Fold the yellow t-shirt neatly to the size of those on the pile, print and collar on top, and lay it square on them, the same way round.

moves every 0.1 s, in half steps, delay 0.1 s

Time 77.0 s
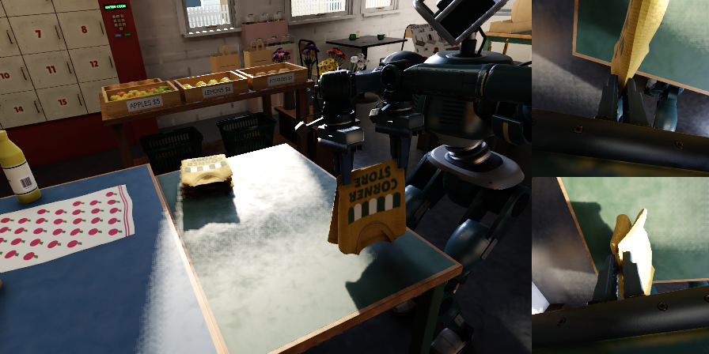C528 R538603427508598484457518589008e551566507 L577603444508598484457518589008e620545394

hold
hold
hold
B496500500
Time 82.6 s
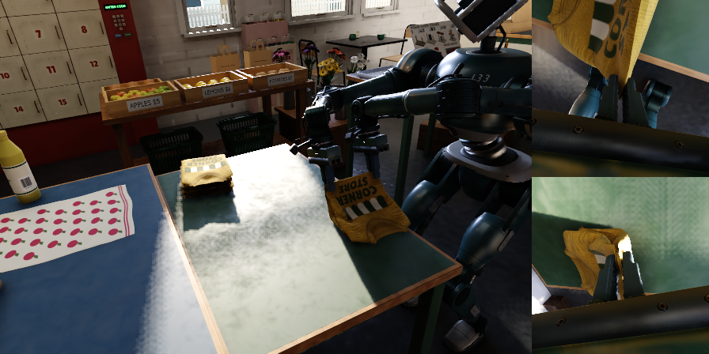C528 R539636473514595471459532585008e551593561 L577636491514595471459532585008e603561444

R488526524496500499500 L487528526
R487526526496500499500 L488528524498500500500
R487526526496500497500 L487528526496500499500
R487528526496500497500 L487528526496500497500
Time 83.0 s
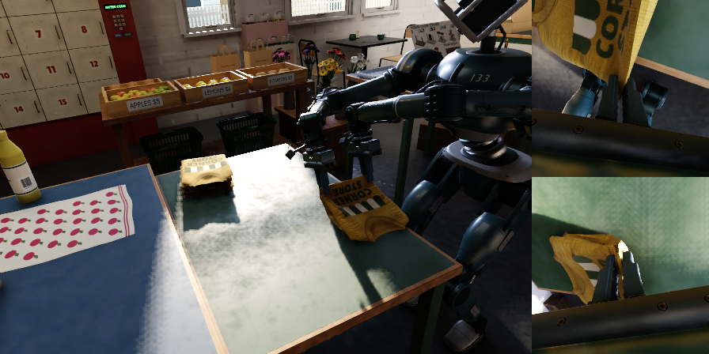C528 R536643480515594468459535584008e552596568 L574643498515594468459535584008e601566452

R485528526 L488528524496500497500
R488526522496500499500 L490526523
R488524520 L490522521498500500500
R493520517498500500500 L491518517498500500500
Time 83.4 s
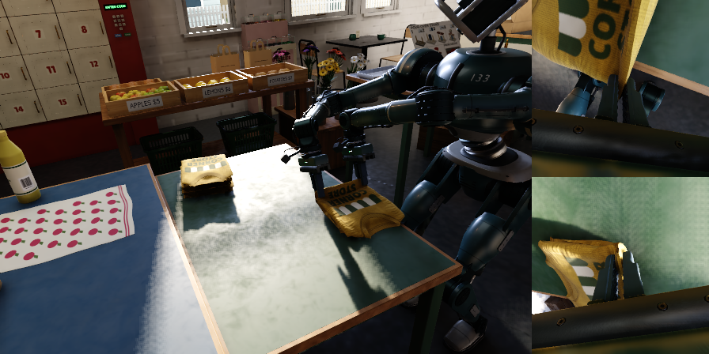C528 R533649486516593466460538583008e553599573 L571649503516593466460538583008e599572460

R494516513498500500500 L493516515498500500500e499524520
R496512510498500498500e501498508 L496512511e500532510
R497508508 L497510508e499536504
hold
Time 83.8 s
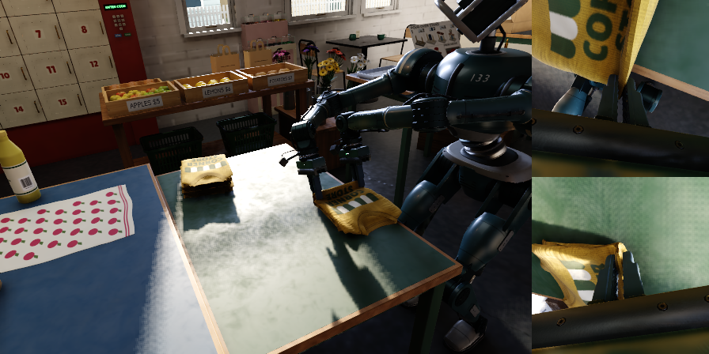C528 R532652488517592465460539583008e554600576 L570652506517592465460539583008e599577465

hold
R498500500
hold
R500500500
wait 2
L500500502498500498500
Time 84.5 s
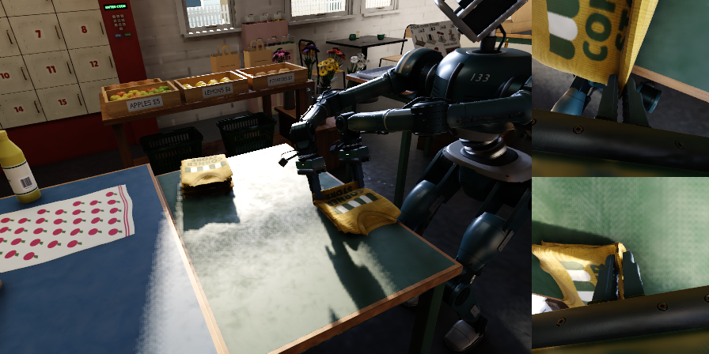C528 R531652489517592465460539583008e554600576 L570652506516592465460538583008e599580465

hold
L500500502500500500500
hold
hold
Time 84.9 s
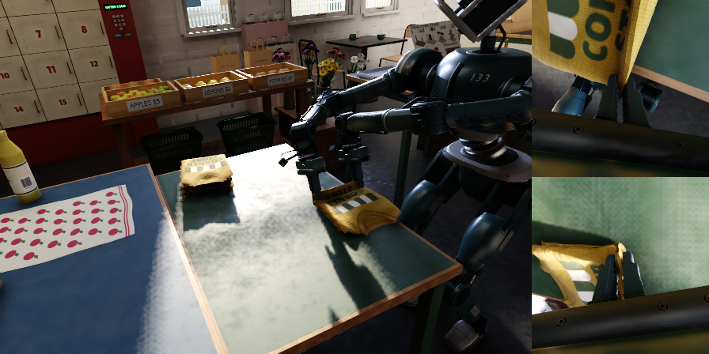C528 R531652489517592465460539583008e554600576 L570652506517592465460539583008e599580465

R500500500500500500504 L500500500500500500505
hold
R500500500500500500506 L500500500500500500508
hold
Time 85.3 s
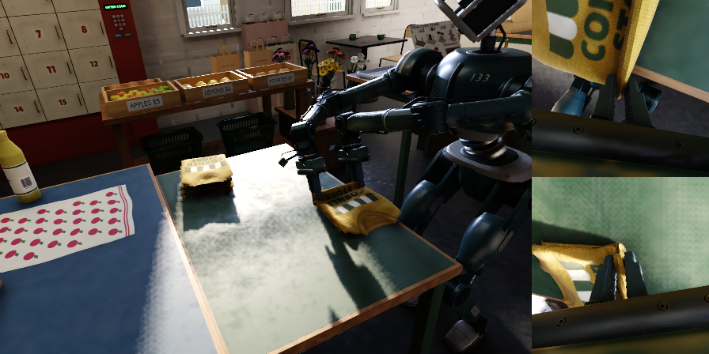C528 R531652489517592465460539583013e554600576 L570652506517592465460539583013e599580465

hold
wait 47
R500498500500500500509 L500500500500500500509
hold
L500498500
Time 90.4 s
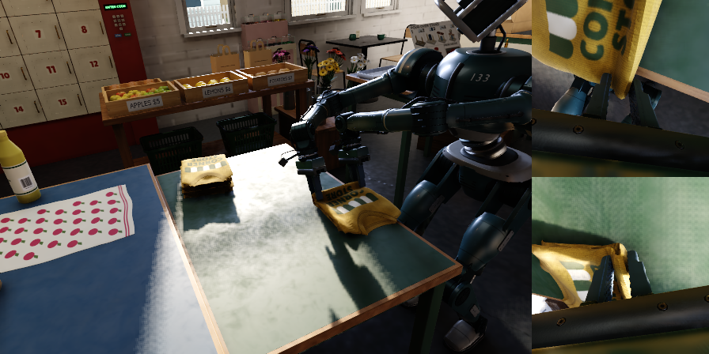C528 R531652489517592465460539583023e554600576 L570652506517592465460539583028e599580465

hold
hold
R497500504502500502500 L497500504502500500500
R497498508504500503500 L494498509506500503500
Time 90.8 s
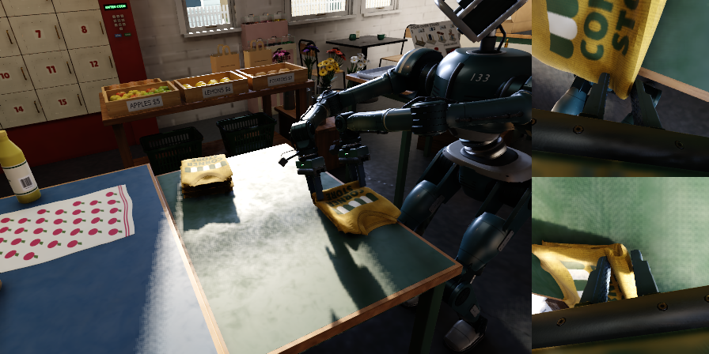C528 R531652489517592465460539583028e554600576 L570652507517592465460539583028e599580465

R496494510508500503500 L493494515508500503500
R494492513510500504503 L493490515508500503503
R493488515511500506500 L493488517511500506500
R491484515511500506500 L493486515513500506500
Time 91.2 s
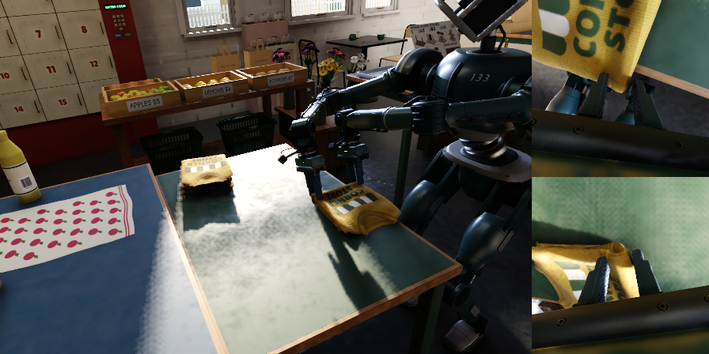C528 R530651491515594470459534585031e553598576 L568651509515594469459534585030e599579465

R493482515511500506500 L494482511511500506500
R494482513513500506500 L494480509511500506500
R494480511513502504500 L497478508511500506500
R497474508511504504506 L500474502511500506506
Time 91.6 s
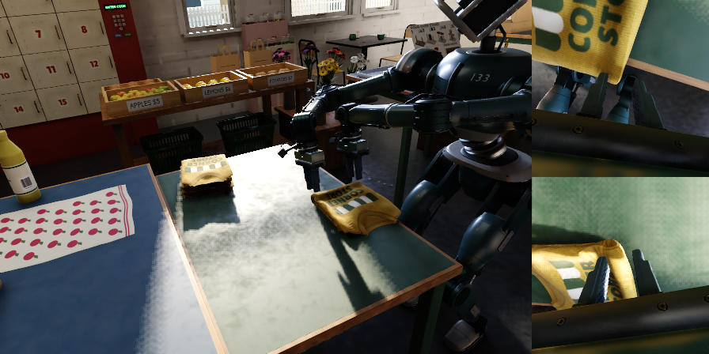C528 R529647494510597478458524587031e552595575 L567647512510597478458524587031e599577461

R497470508510504504500 L500470498510500504500
R497462508510506504505 L503464492510500504504
R497460508510506504500 L506458491510500504500e504484464
R497460506508506503504 L506460487508500503504e507486463
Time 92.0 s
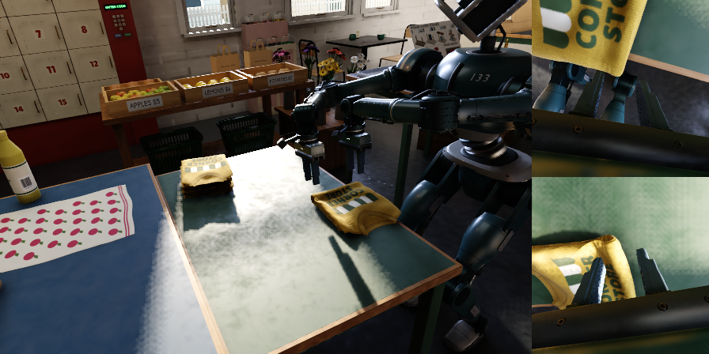C528 R528639496506599487461515591041e551591574 L567639511506599487457515589041e600573455

R499464504508506503500 L507464485508500503500
R499468504508512501500 L507468485506500503500
R500472502504522501500 L507472483506502503500
R502476502500530502503 L510476479504504501503
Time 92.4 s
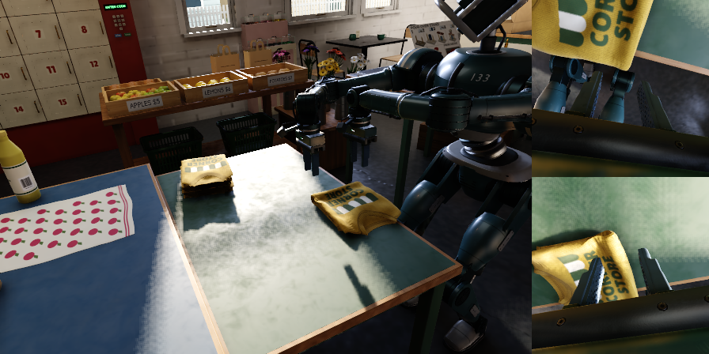C528 R527631497504600492468509594044e550586572 L569631508503600492457509590045e601570447

R504476503500532502500 L512476478502506500500
R506476503498534502500 L515476474
R506478503498534502500 L515478470502504500500
R508478501498534502503 L516478468502506500503
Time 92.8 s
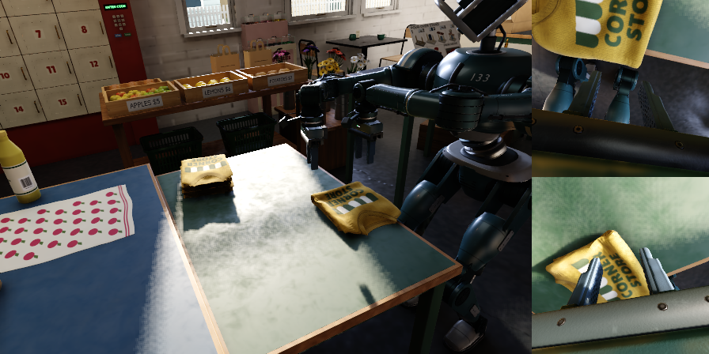C528 R528627497500600490489510599047e550585573 L571627504502600493460507591048e603567440

R510478502498534502500 L516478466502506500500
R510480504498536502500e500484512 L519480463502504500500
R511482504498536502500e499486506 L521482459502504500500
R513482504498534502503 L524482457502504500503
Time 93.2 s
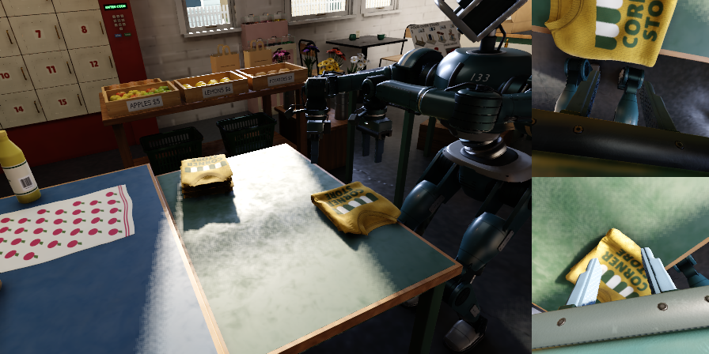C528 R530621498495599489519512597050e550582575 L575621495502600495464505593051e607565431

R515482505498534502500 L524482455502504500500
R515484505498534500500 L524482454502504500500
R516486503498534500500 L525486450502504500500
R518486503500536502504 L528488446502506500503
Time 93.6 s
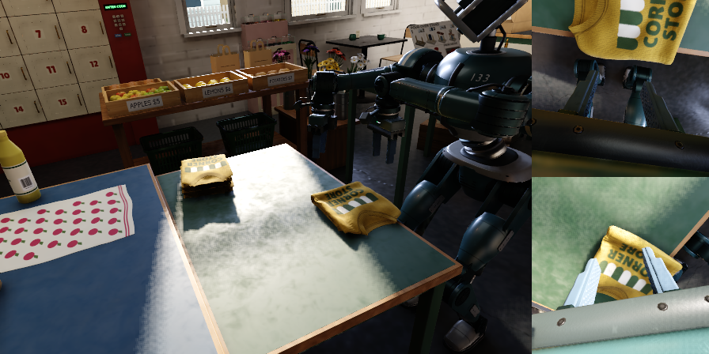C528 R534618499492599489544514589053e550581577 L581617485501600497467503594054e613563421

R520488503500534502500 L528488446
R522490504498534502500 L530490444500504500500
R521492506498534502500 L531492440502506500500
R522494504498532502500 L530494442502504500503
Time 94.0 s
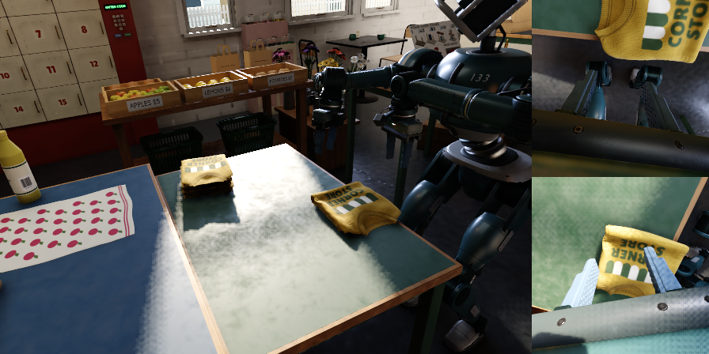C528 R538615500487599490565516574057e550581577 L587615473500600498470501595057e623563409

R520496501498528500500 L527496450500502500500
R516498503500522500503 L521498461500504500500
R512500502500516500500 L515500470
L509500481
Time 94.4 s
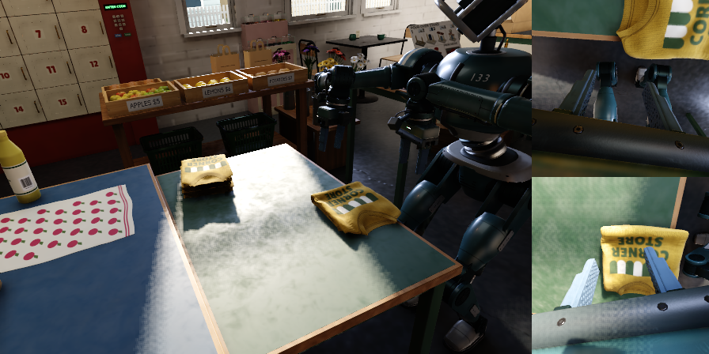C528 R542614500485599492578517560061e550581577 L593614463499600500473500596060e633564400

R502500500500502500500 L503500492
hold
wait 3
B497499500
B486496500
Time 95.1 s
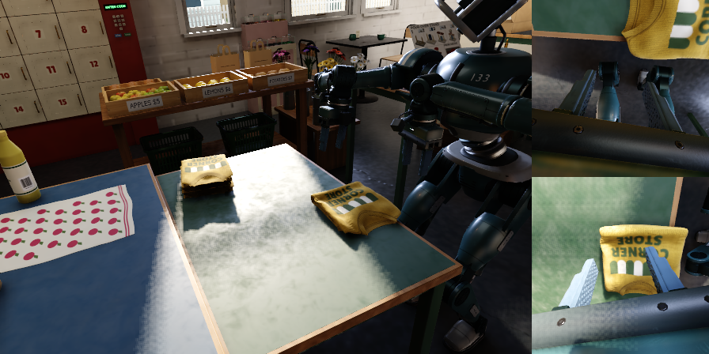C528 R543614500485599493580517558060e550581577 L593614461500600500473500596060e635565399

B471492500
R504498503 L504498503500500500500 B457489500
L504498503 B450486500
B447485500
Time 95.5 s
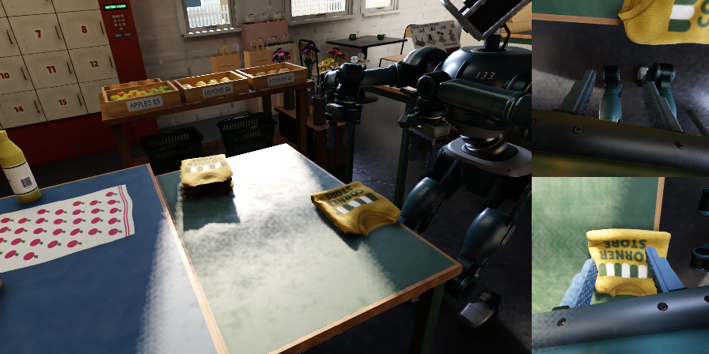C528 R551614508485599493580517558060e559581584 L602614469500600500473500596060e644565406

B450486500
B457489501
B469492501
B483496500
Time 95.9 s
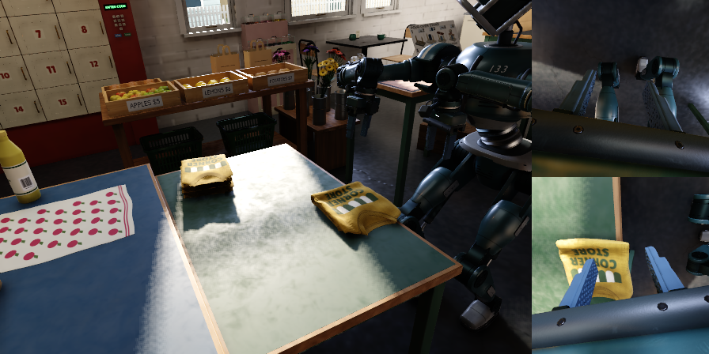C528 R569614523484598492580517558060e576581599 L620614484500600500473500596060e661565421

hold
hold
hold
hold
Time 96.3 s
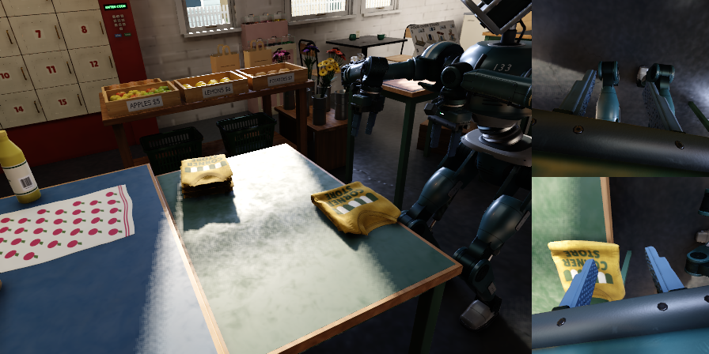C528 R572614525485599493580517558060e579581602 L623614486500600500473500596060e665565424

hold
hold
R500504500497500504500
R500510502495500507500
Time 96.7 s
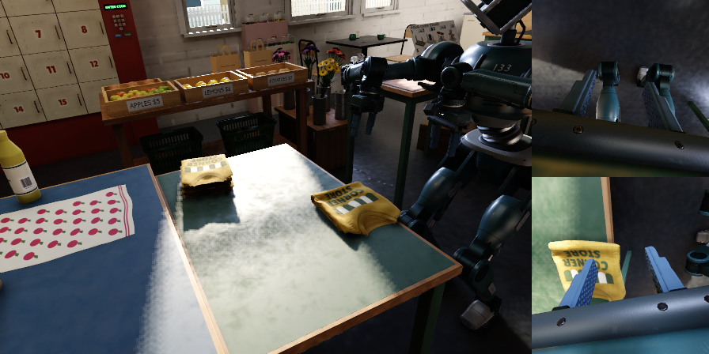C528 R572614525484598492580517558060e579581602 L623614486500600500473500596060e665565424

R501518504492500511500
R501522506487500514503
R501528506485500518500
R499532506482502521500
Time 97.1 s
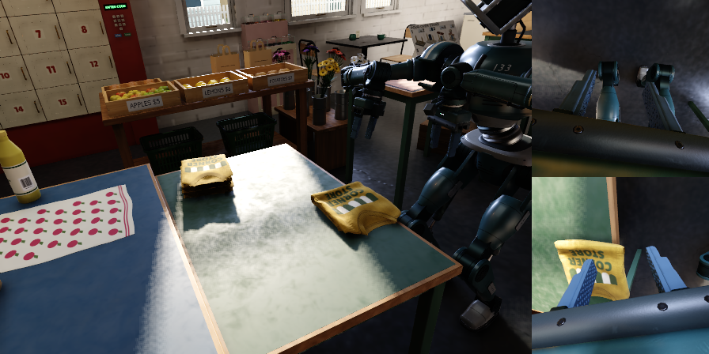C528 R572618526475596485577529556064e580583607 L623614486500600500473500596060e665565424

R501534506482502523500
R501534508482500523500
R501534508482500523500
R501532508480500523504
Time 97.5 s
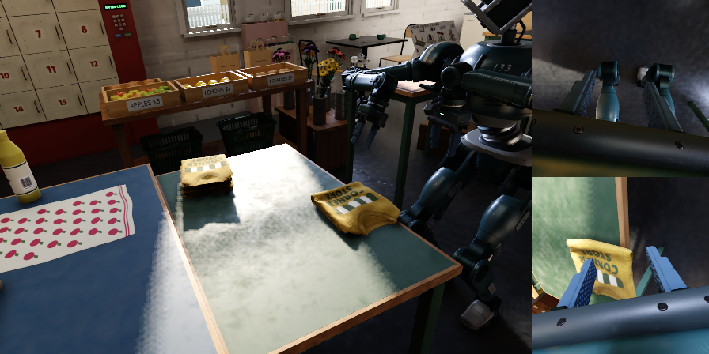C528 R572626528459587472571550550063e583589616 L623614486500600500473500596060e665565424

R501532508480500523500
R501532508482502523505
R501530508482502523500
R501530508482500523500
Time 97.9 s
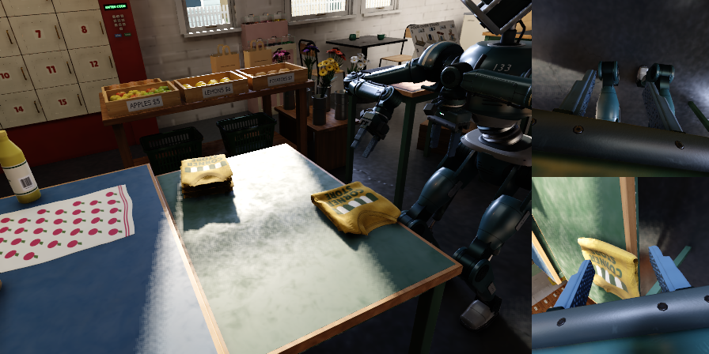C528 R573633530444573461560568541069e588595624 L623614486500600500473500596060e665565424

R501530508482500523500
R501528508480500523503
R503528509479502525500
R502528511481502525500
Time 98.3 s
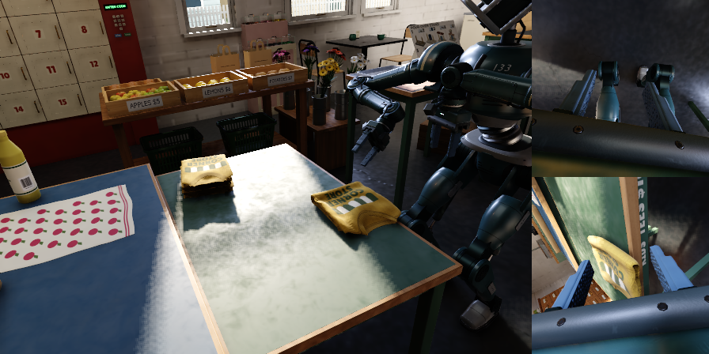C528 R573640532433556451547583530072e594601631 L623614486500600500473500596060e665565424

R500528510482500523500
R500528510482500523503
R503522509484502522500
R503518507487500518500
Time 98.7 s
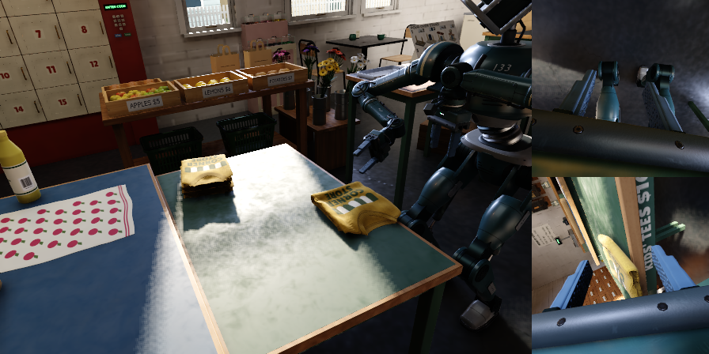C528 R574647534425536445532593518075e601608636 L623614486500600500473500596060e665565424

R501514504490500512500e508510501
R501510504492500509500
hold
hold
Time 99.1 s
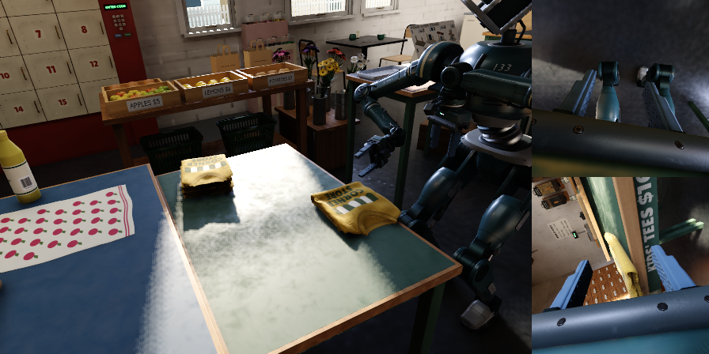C528 R575650535422526443523597511075e603611636 L623614486500600500473500596060e665565424

hold
hold
hold
R498500500
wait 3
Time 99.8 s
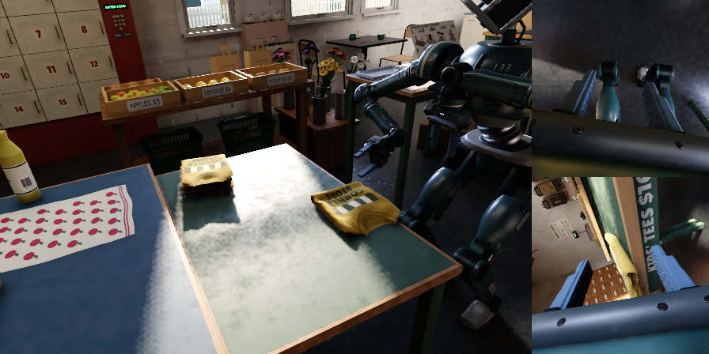C528 R574649535422526443523597511075e603611636 L623614486500600500473500596060e665565424

hold
L499502504502498500500
L500506514508496499500
L500512522514492498500
L500516533518488499500e503512496
L501518541523484498500e503512496
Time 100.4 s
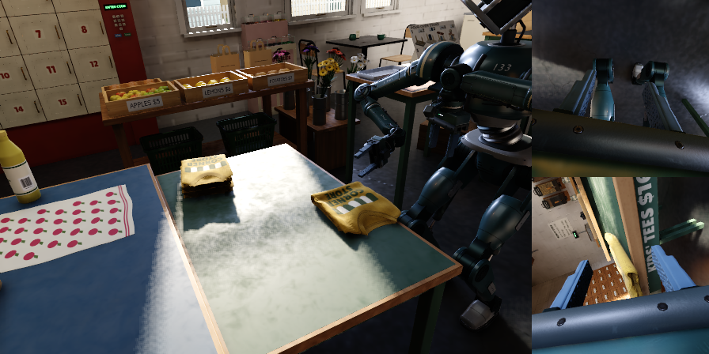C528 R574649535422526443523597511075e603611636 L623616489500600505470495595060e665567424

L502516549529482497500e503520496
L500516557536478494500e505524495
L501516565540474493500e507528493
L500512571543468489500e505534495
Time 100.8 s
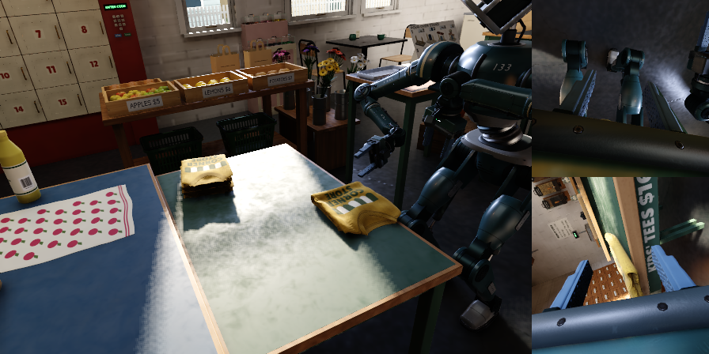C528 R574649535422526443523597512075e603611636 L623619498501597523458479589060e665570423

L497504573547464486500e507534495
L495498574550460482500e509538495
L493492576555458477500e509542497
R500500498 L488484571557454474500e513542496
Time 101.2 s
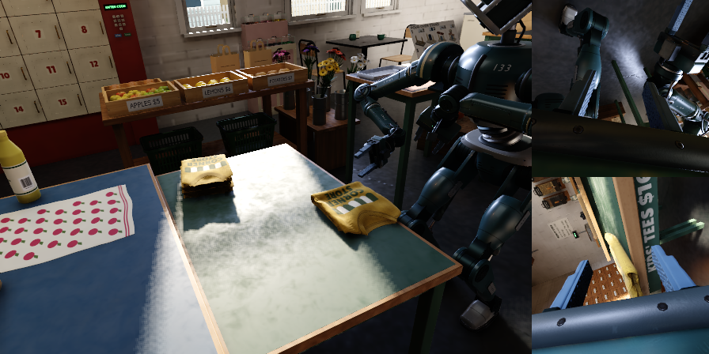C528 R574649535422526443523597512075e603611636 L623621516499582558432457559060e666578422

L481476562558450470500e515542497
L475470552561448466500e516546499
L466468541564448460500e519546497
L459468527564446458500
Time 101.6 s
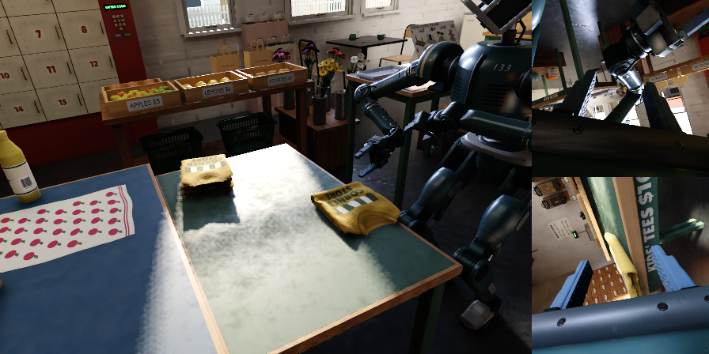C528 R574650535422526443523597512075e603611636 L619616530487551585408461509060e669587422

L454470510565444454500
L450474493565446454500
L447482477567446453500
L446494462565446453500
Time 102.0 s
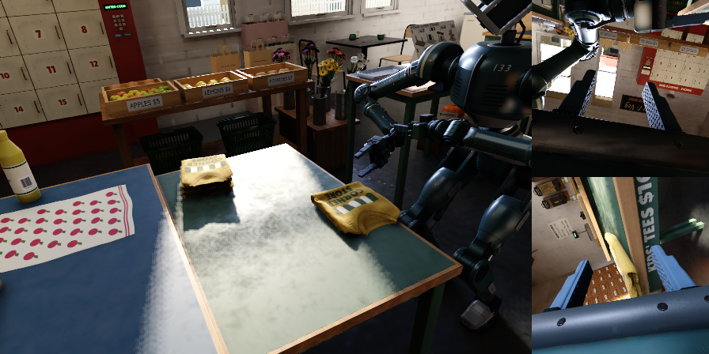C528 R574649535422526443523597511075e603611636 L608609533461515591408503460060e674596422

L447506446565444454500e528540505
L453518435565444454500e530538505
L462530426563446456500e530536505
L471542420558448459500e530534505
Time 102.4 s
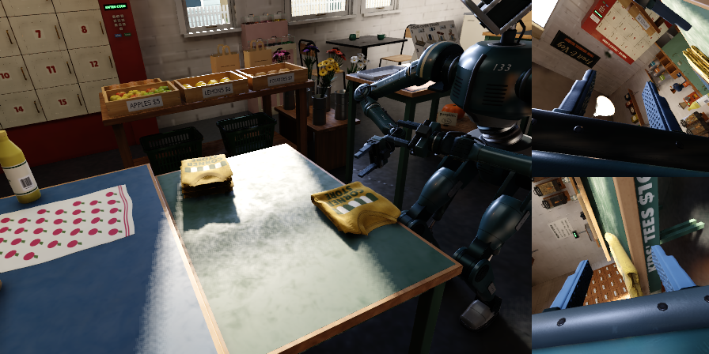C528 R574649535422526443523597512075e603611636 L597610522428495569442557442060e680606423

L480552415555446463500e527532507
L490556417550448468500e525528506
L502560417548450470500e525524506
L512562421543452473500e525522506
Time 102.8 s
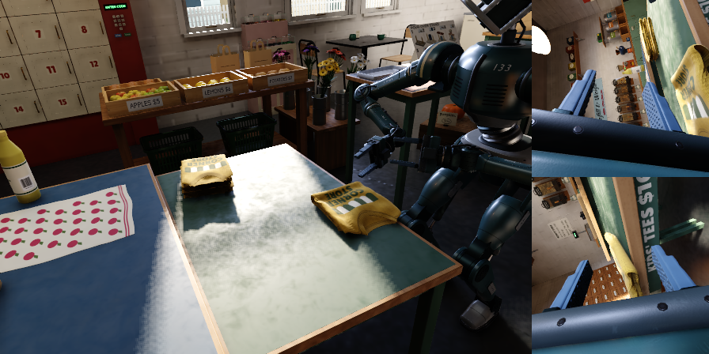C528 R574649535422526443523597512075e603611636 L593621504406498533484590459060e686612424

L519562426536454478500e523520506
L526560433532458481500e521518506
L531556440529462483500e519516505
L531548451523466486500e517514505
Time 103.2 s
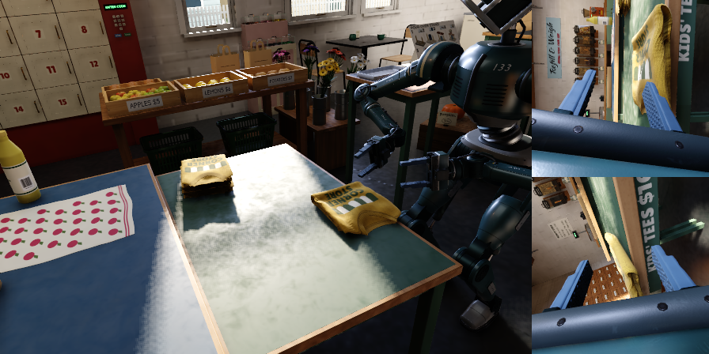C528 R574649535422526443523597512075e603611636 L597635488401511500511599487060e692617425

L530540457519470487500e513512506
L529534464514474490500e511508504
L523526474511480494500e510506504
L517520483509486495500e506506503
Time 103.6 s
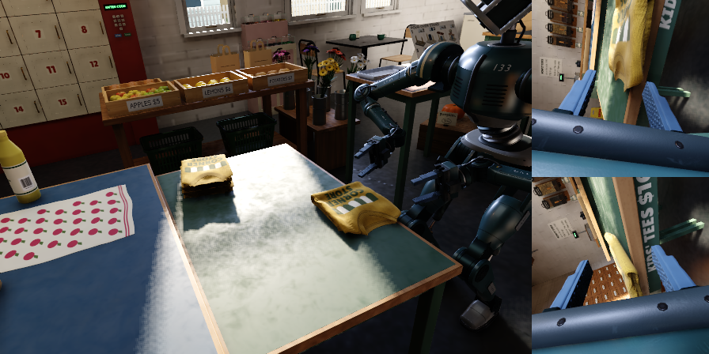C528 R574649535422526443523597512075e603611636 L603644478404522480521598506060e695619426

L510512490505492497500
hold
L500500498
hold
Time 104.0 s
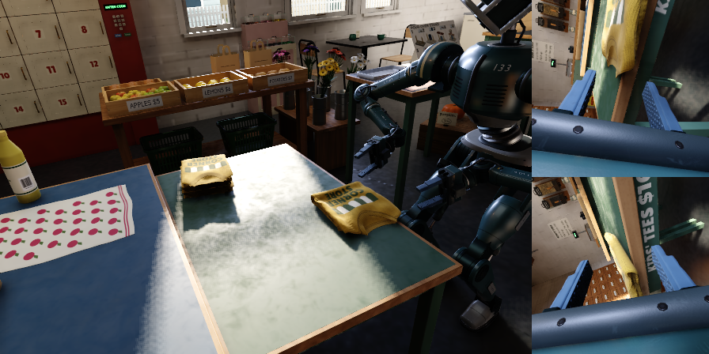C528 R574650535422526443523597512075e603611636 L606647475407525475523597511060e696620426

L500500500
hold
R505502495 L497502504
R510504488 L493504507500500500503
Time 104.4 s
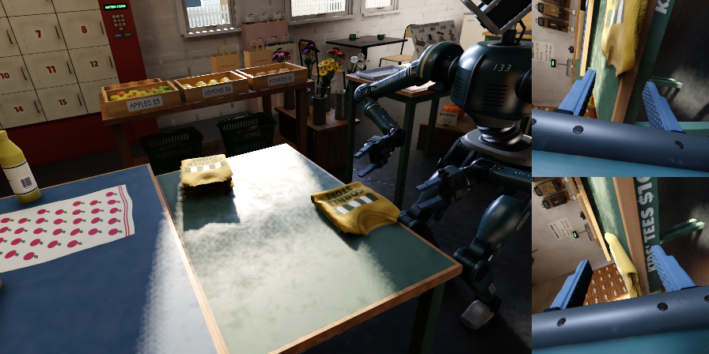C528 R574649535422526443523597511075e603611636 L606647475407525475523597511060e696620426

R516506476 L488508508
R520508467 L484512509
R521508461 L482514511
R519508459500500500497 L480516511500500498505
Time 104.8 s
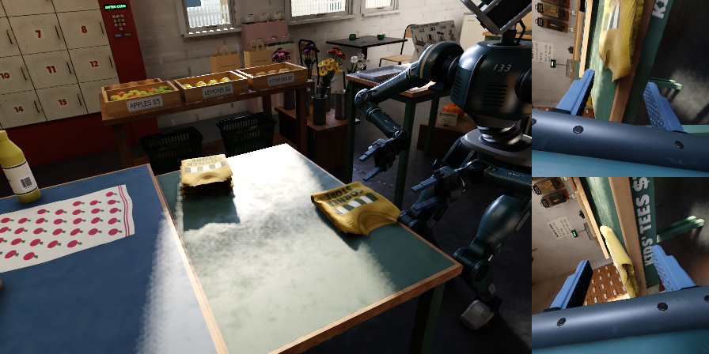C528 R578651529422526443523597512075e603616631 L603649477407525475523597511063e694622428

R515508458 L478514510
R511508459e493522458 L476510508
R505506462 L477508506
R500504465 L479506504500498500500
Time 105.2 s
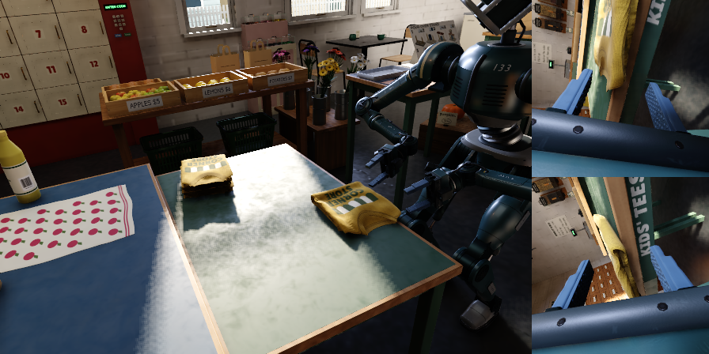C528 R581653520422525443523597511072e602622622 L598652479407526475524596511068e690624431

R495504471 L480504500
R488504474 L478502498500500500503
R482502477 L476502496
R478502476 L477500494
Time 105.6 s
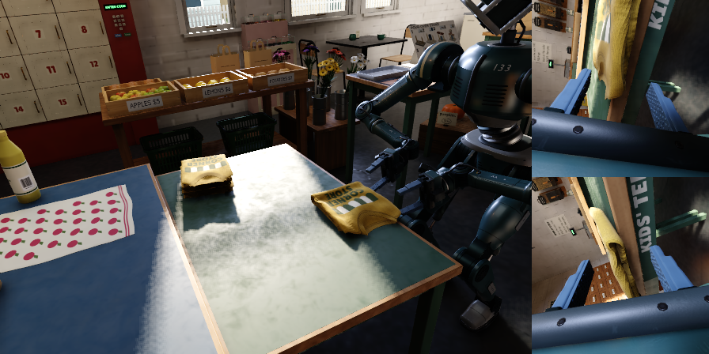C528 R579653513422525443523597511072e601625616 L593653479407526474524597511071e687625432

R477502478 L477500492
R475500481 L477500490
R476500484 L481500493
R484500489 L489500494e490492498
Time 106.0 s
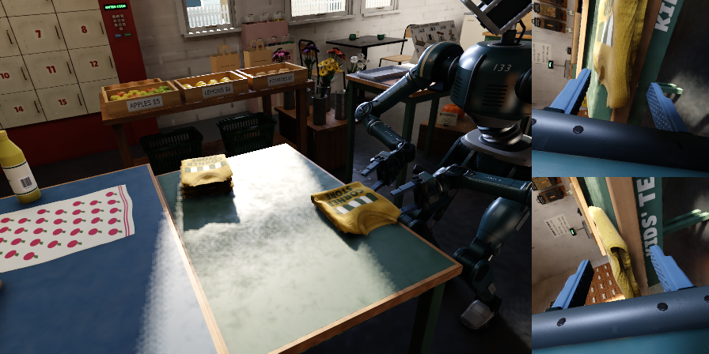C528 R574654509422525443523597511072e600625612 L588653477407526474524597511071e684624433

R491500494 L495500495
L498500498
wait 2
R498500500 L498500500
R494500497 L494500499
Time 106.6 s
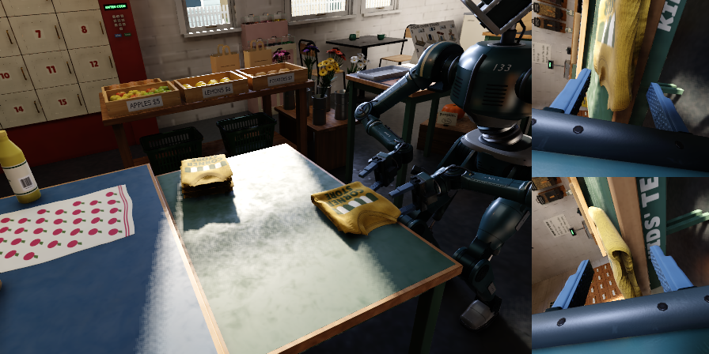C528 R572654507422525443523597511072e599625611 L587653477407526474524597511071e683623433

R491500494 L490500496
R491500494 L489500496
R491500494 L489500496
R491500494 L490500496
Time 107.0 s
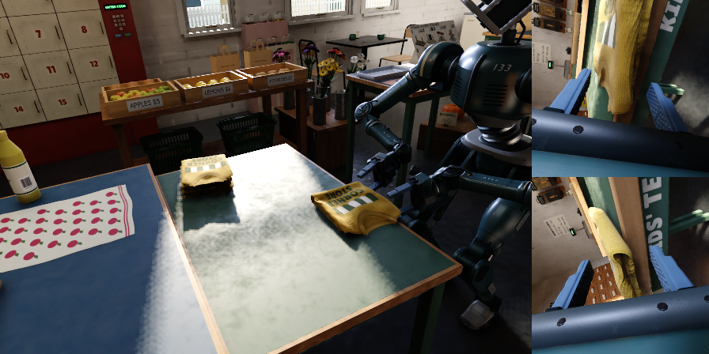C528 R571654507422525443523597511072e599624610 L585653476407526474524597511071e682623433

R491500492e493494493 L490500496
R491500494 L488500498
R491500494 L488500498
R491500494 L490500496
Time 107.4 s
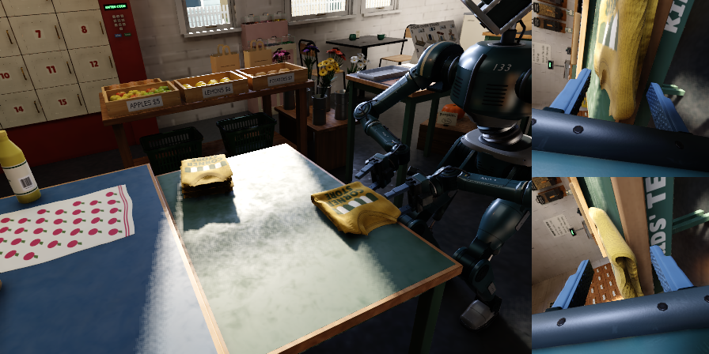C528 R569654505422525443523597512072e598624609 L583653475407526474524597511071e681623433

R493500495 L492500497
hold
hold
R500500502500500500490 L502500500500500500491
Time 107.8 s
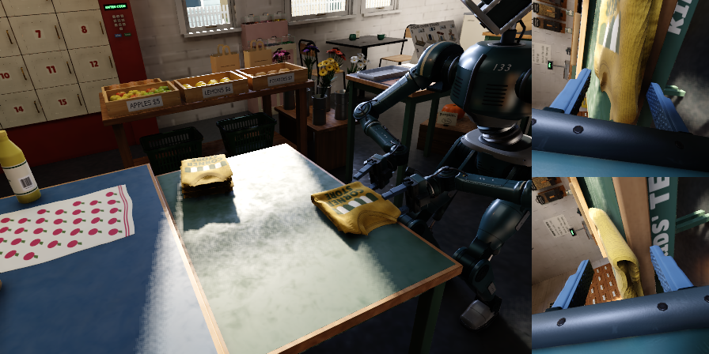C528 R567654504422525443523597511072e597623608 L581653475407526474524597511071e680623433

hold
R500498500 L500498500
L500498500
hold
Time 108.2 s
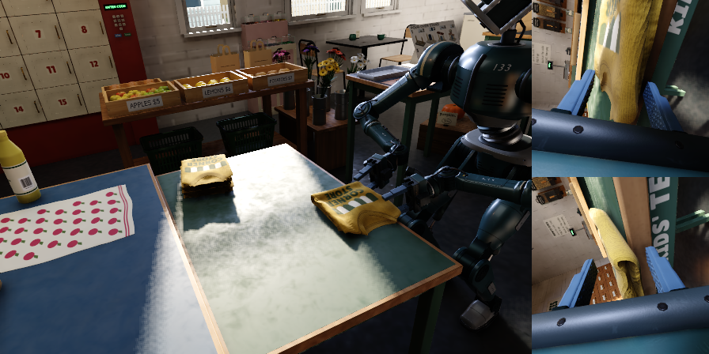C528 R567654504422525443523597511062e597623608 L581653475407526474524597511062e680623433

R502500500500500500491 L500500500500500500491
hold
hold
R500500500500500500491 L502498500500500500491
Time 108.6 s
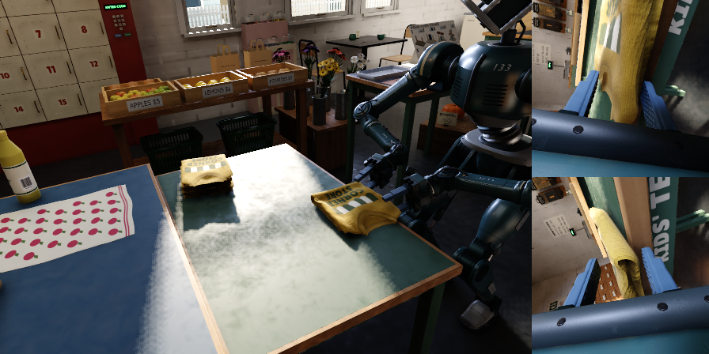C528 R567653504422525443523597511053e597623608 L581653475407526474524597511053e680623433

R500498500
hold
hold
R500500502500500500491 L500500500500500500491
